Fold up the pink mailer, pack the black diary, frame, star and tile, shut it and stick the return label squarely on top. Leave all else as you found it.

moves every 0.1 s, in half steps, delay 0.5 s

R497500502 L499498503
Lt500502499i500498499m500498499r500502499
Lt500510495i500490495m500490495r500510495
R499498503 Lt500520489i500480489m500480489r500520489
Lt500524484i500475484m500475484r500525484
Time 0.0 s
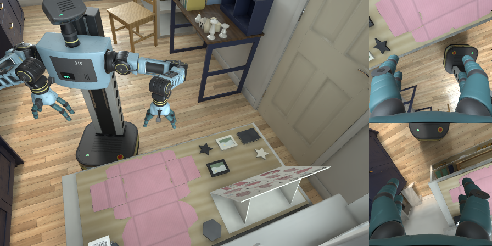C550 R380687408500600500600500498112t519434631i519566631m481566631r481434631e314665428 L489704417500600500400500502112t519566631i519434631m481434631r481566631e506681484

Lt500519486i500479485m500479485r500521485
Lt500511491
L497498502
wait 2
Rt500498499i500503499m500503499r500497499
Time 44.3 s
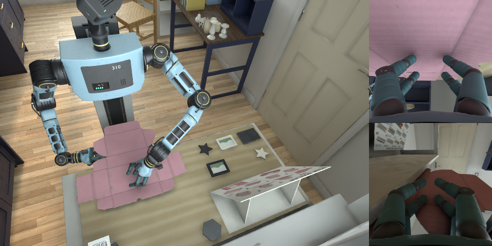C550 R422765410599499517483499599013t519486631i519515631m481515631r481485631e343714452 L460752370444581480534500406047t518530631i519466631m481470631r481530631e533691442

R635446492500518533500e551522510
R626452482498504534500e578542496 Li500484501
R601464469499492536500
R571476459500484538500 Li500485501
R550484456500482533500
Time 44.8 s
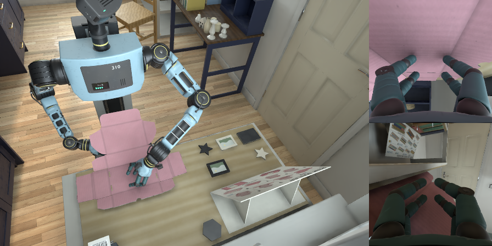C550 R436754413598518501499499600013t519485631i519515631m481515631r481485631e340706464 L460752370445581481533500406047t518530631i519467631m481470631r481530631e533691442

R533496477502488518500 Li500486501
R515510516501500494500 Li500487501
R500526548499512477500
R488536560499520465500 Lt501502500i500488501
R481546560499518461500 Li500489501
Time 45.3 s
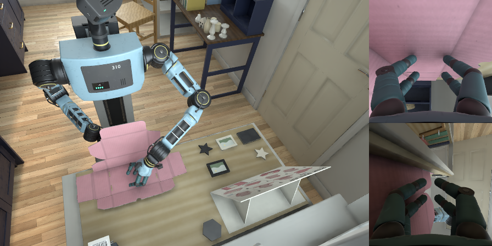C550 R461744410591541497502501600013t519485631i519515631m481515631r481485631e356714463 L460752370444581480533500406047t519530631i519467631m481470631r481530631e533691442

R477560553500514462500e442484492
R476558537498510471500r500499499e472492494 L508506509501500494500t500515499i500475499m500488500r500512500
R483540518r500499500e494496502 L527478516505500485500t500524499i500467497m500482500r500518500
Re501500502 L557462530507500474500t500525498i500464496
Rr500500501 L589462543510498467500t500512499i500487498
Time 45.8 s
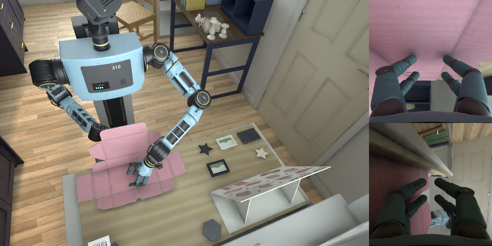C550 R465746413593536496504501600013t519485631i519515631m481515631r481485631e356714464 L460752370444581480533500406047t519530631i519467631m481470631r481530631e533691442

Rr500501500 L613480554512500464500t500499501i500507501
R499500503500500500500r500501500 L626494560513500461500t500494501i500515502
L630500562513500461500
L630500562513500461500t500497500
L624512561516500462500i500503500
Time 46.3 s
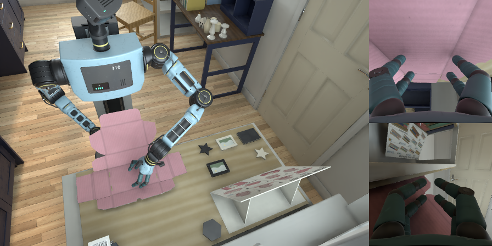C550 R461754420598518489511501599013t519485631i519515631m481515631r481484631e350712464 L464749372451585482533500406093t519551631i519441630m481456632r481544631e535688443

L614528556516500462500i500502500
L587544544514500465500
L551554524511500472500
R504490495502498506500 L521546510506500480500
R516470485502494518500 L504528502504500488500
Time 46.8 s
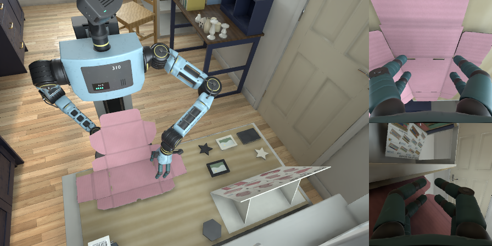C550 R462754420598518489511500599013t519485631i519515631m481515631r481485631e350712464 L491747385476596490534499406083t519549631i519450631m481452631r481548631e545679453

R529448472502490529500 L502522503
R538436459502490537500
R537442446502490541500 Li500501501
R531456430502486541500
R528468421501478539500
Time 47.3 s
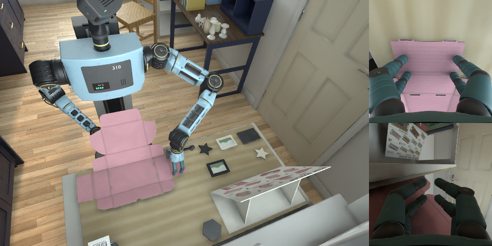C550 R462754420598519489511500599013t519485631i519515631m481515631r481485631e349712463 L508755393498600499534499406081t519548631i519451630m481452631r481548631e546678456

R528480421499468539500r500499500 Lt500499501i500501501r500500501
R524490430498464534500r500498500
R519498445497470525500t500498501r500499500 Li500502501
R515506457497476518500
R514508465497482514500t500498501
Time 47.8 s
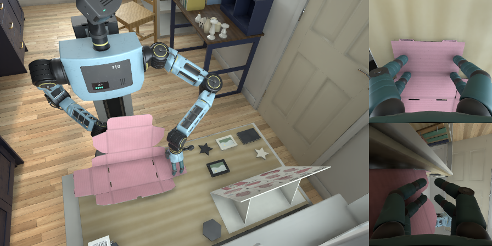C550 R468743413591541498502501600013t519485631i519515631m481515631r481486631e359716460 L508755393500600500534500406081t519549631i519451631m481452631r481548631e546678455

R511508472498486511500t500498500 Lm500499501
Lr500499500
hold
R502502496501498502500 Li500503501
Lt499499500
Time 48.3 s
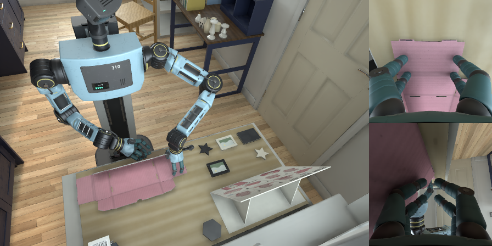C550 R472741400579560514483501598013t519486631i519515631m481515631r481485631e373724440 L508755393500600500534500406081t519548631i519451631m481452631r481548631e546678455

hold
hold
R504502495 Li500504501
R506502491500498500500t500497501
R508502490
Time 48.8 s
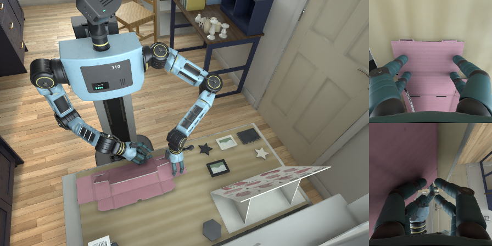C550 R474742396574564518475501597013t519486631i519515631m481515631r481485631e376724433 L508755393500600500534500406081t519548631i519451631m481452631r481548631e546678455

R509504487
hold
Lt500498501
Rt500494502 Li500505501
Rt500493502
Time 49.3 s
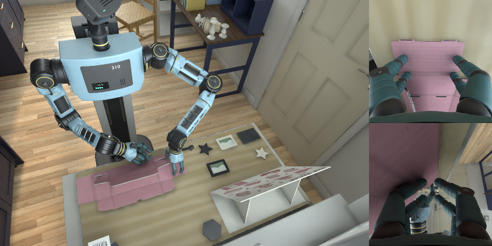C550 R474743396574564519475500597013t519486630i519515631m481515631r481485631e376724432 L508755393500600500535500406081t519548631i519451631m481452631r481548631e546678455

hold
Rt500492503
Rt500491503
Lm500498500
Rt500491503
Rt500490502 Li500505500
Lt499497500
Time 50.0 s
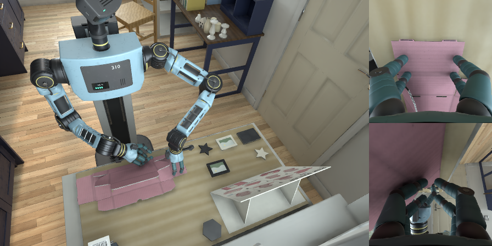C550 R475743395574564519474500597011t519488630i519515631m481515631r481485631e377724431 L508755393500600500534500406081t519549631i519451631m481452631r481548631e546678455

R503502501499500498500
R488500526502514485500 Lm500497501
R471496559505530471500t500491503 Lr500499501
R458504583505540463500 Li500506501
R455514593504540462500t500498501
R454532584502534463500t500501500
R449540568502526466500t500501498i500505500m500505500r500495500 L503520505
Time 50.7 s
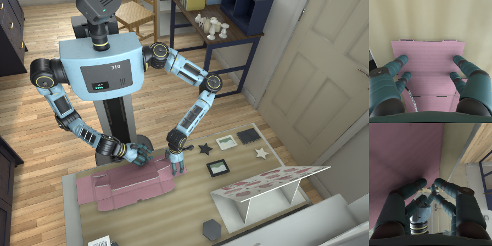C550 R475743395574564519475500597013t519486631i519515631m481515631r481485631e377724431 L508755393500600500535500406081t519549631i519451631m481452631r481548631e546678455

R427508537499514479500t500502498 L505504504
R399464505500502496500t500502498m500504500 L505482504499504498500t500498500
R365440486500490507500e383438491 L497454502499524498500r500499500
R335442479501484513500e365416474 L481426496499550498500t501500500i500500501m500500499
R315456478500482514500e357392465 L459418491499572498500t501502500i500497499m500502499r500500499
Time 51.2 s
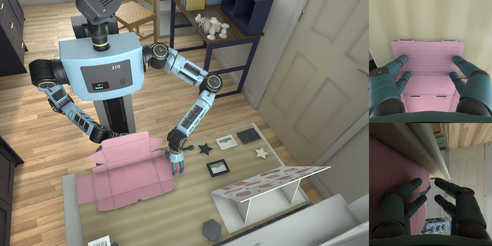C550 R467744410590544501498501600021t518477633i519515631m481515631r481485631e359718458 L508755393499600499534500406080t518548631i519452631m481452631r481548631e546678456

R309466475500482514500t500495500i500505500m500505500r500495500e374376473 L443422484502586499500i500496499
R321470453499486510500t500483500i500517500m500517500r500483500e416396492 L429434481502592499500
R335472427t500478500i500523500m500522500r500478500e479454518 L422448481502594499500i500498500r500501500
R351468400499494503500t500482500i500519500m500519500r500481500e524522515 L414468481500592500500
R366464382497496507500e521546477 L411490483500592500500
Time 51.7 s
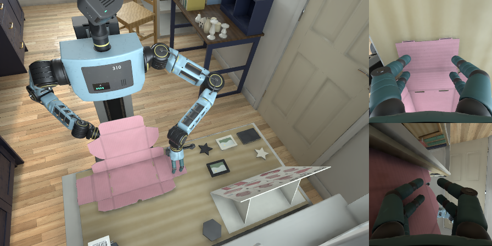C550 R443739412591541499500501600024t518480631i519520631m481520631r481480631e335705460 L508749393500600499522499403074t518546631i519456632m481450632r481547632e547675456

R409456361494494525500r500494500e483534395 L409514484500592500500
R458454344491490546500 L413534486500590500500
R503460363490490551500r500499500 L433540491500572500500
R530472398488492545500 L456536497499550503500
R545482433489494535500 L472532501499534503500
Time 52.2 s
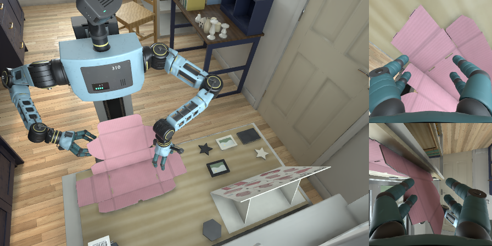C550 R408733401587548507492500600056t518463631i519536632m481535631r481465631e320689459 L494736389501600500463500407079t519548631i519452631m481452631r481548631e543672445

R550488449490496530500 L478528507498528501500
R552490451491496527500 L477528505498524501500
R549494450492496529500 L481532503498518501500
R553498450492496529500 L487536506
R563498453493496530500 L494540509
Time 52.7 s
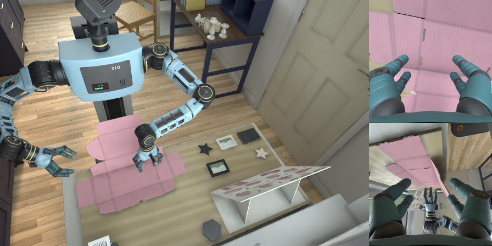C550 R396725370571570511483502599069t518457631i519543631m481543631r481457631e314689428 L476741385501600500414501450080t519548631i519452631m481452631r481548631e535675433

R573498458492494531500 L495540510498502501500
R583500459491494534500 L496540509
R616510455488492545500 L498538508
R651522454484488557500 L498532508500500500500
R678532467483486563500 L500520504
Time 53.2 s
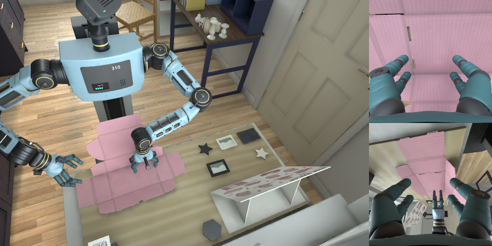C550 R407724359554584509478503598070t518457631i519543631m481543631r481457631e318681402 L471748386500600500406500465080t519548631i519452631m481452631r481548631e532678431

R685542485484488557500 L502520506
R655540498487492539500
R614532504 Lm500501501
R564520504
hold
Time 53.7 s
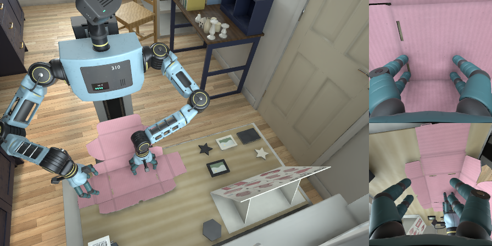C550 R427727349527596507472501596070t518457631i519543631m481543631r481457631e348693381 L470755387500600499406500466080t519548631i519452631m481452631r481548631e530681432

Lr500499501
Lt499501500
hold
hold
Lt500501501m500501502
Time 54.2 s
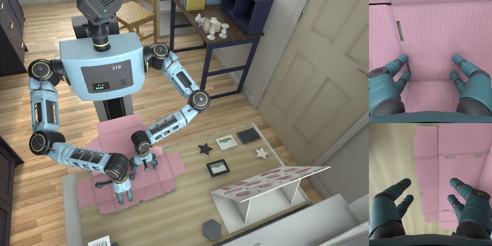C550 R457734347499600501466499594070t518457631i519543631m481543631r481457631e386689374 L470755387500600499406500466080t519548631i519452631m481452630r481549631e530682431

hold
R499498503 Lr500499501
hold
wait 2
R504520491507498503500
R509542480513496506500 Lt500498500i500504500m500504500r500496500
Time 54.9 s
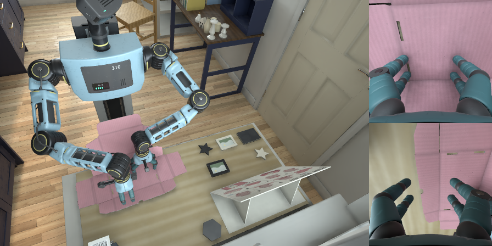C550 R458735347500600500466500594070t518457631i519543631m481543631r481457631e387690374 L470755387500600499406500466081t518548631i519452631m481452631r481548631e530682432

R511570476523494509500 Lt500495500i500510500m500510500r500490500
R510584479525494510500 Lt500493500i500512500m500512500r500488500
R506578487524494508500 Li500510500m500511500r500490500
R501560494518496505500 Lt500495501i500507501m500507501r500493501
R495534510 Lt500497501i500503501m500505501r500495501
R489514524 Lt500498500i500501501m500503501r500497501
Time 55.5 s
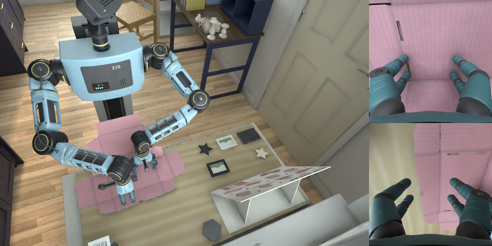C550 R458738346498600503465496594070t518457631i519543631m481543631r481457631e389689374 L470755387500600499406500466080t518548631i519452631m481452631r481548631e530681432

R489498524 Lt500499500i500500501m500502501r500498501
R490490518494500499500 Lm500501501r500499501
R494482516488500496500 Li500499500
R491478520480500491500e442530499 Lt500501500m500501500r500501500
R488474529475500490500i500499500m500499500
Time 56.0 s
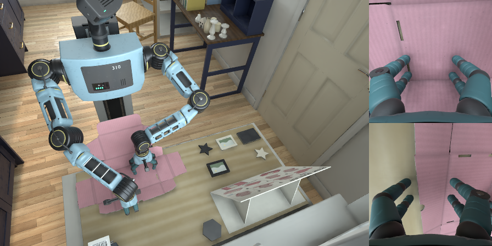C550 R459752344492598519462479590070t518457631i519543631m481543631r481457631e402686378 L470755387500600499406500466075t518547631i519455631m481454631r481546631e530682432

R483472540474500488500t500505500i500493500m500493500r500508500
R479470549481500493500t500510499i500487499m500487499r500515499
R478470554t500516499i500480498m500480498r500523498 Li500498501m500500501
R478476559t500514499i500485498m500485498r500521498
R479484556t500512499i500490498m500490498r500517498
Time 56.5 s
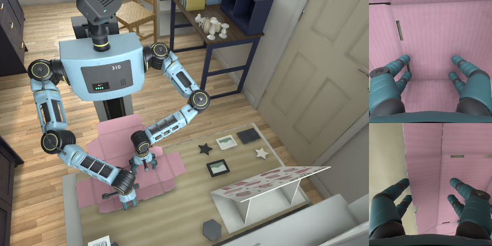C550 R457750348495599512462487591071t518455631i519543631m481543631r481455631e393691377 L470755387500600499406500466075t518546631i519455631m481453631r481546631e530681432

R479492553t500509500i500495500m500495500r500512499
R481500548t500506500i500499500m500499500r500508499
R482508542t500503500i500502501m500502501r500505500
R486514537t500500501i500504501m500504501r500502500
R489518531t500499500i500504501m500504501r500501500
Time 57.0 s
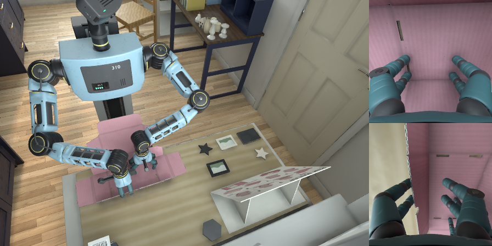C550 R454744356500600499462501592050t518463630i519529630m481529630r481463631e380696378 L470755387500600499406500467076t518547631i519455631m481453631r481546631e530681432

R492518524i500504501m500504501r500501500
Rr500501500
Ri500503500r500501500
Rt500501500m500502500
hold
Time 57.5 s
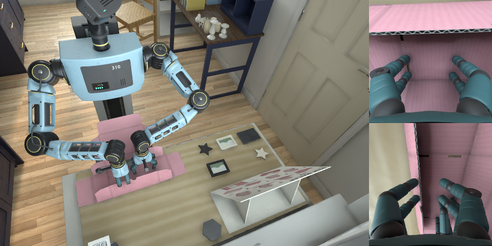C550 R449743367500600499461501592037t518471630i519524630m481524630r481470630e375699379 L470755387500600499406500467076t518547631i519455631m481453631r481546631e530681431

Rt500500501
R500502500
Rt500501500m500501500r500501500
hold
Ri500501500
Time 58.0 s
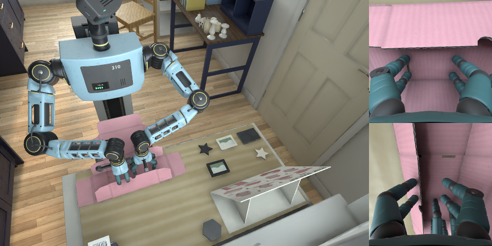C550 R448746370500600500461500592044t518468631i519529631m481528631r481467631e373700380 L470755387500600499406500467076t518547631i519455631m481453631r481546631e530681431

R501500497t500501500
R508490483t500501500i500500501r500501500
R515480467t500499500i500501500m500501500r500499500
R522482448t500496500i500503500m500503500r500497500
R527492438t500494500i500505500m500506500r500494500
R531514430t500485500i500515500m500515500r500485500
R529524430i500514500m500514500r500484500
R522500448t500492500r500490500
R509460466t500504500i500495500m500495500r500504500
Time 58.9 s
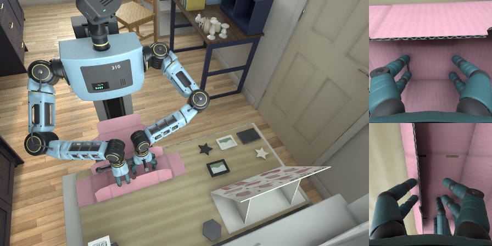C550 R449743367500600500461500592047t518467631i519530631m481530631r481466631e375699379 L470755387500600499406500467076t518547631i519455631m481453631r481546631e530681431

R487430465t500505500i500495500m500495500r500505500
R470424457
R472446463t500505500i500495500m500495500r500505500
Ri500495500m500495500r500505500
Rt500505500i500495500m500495500r500505500
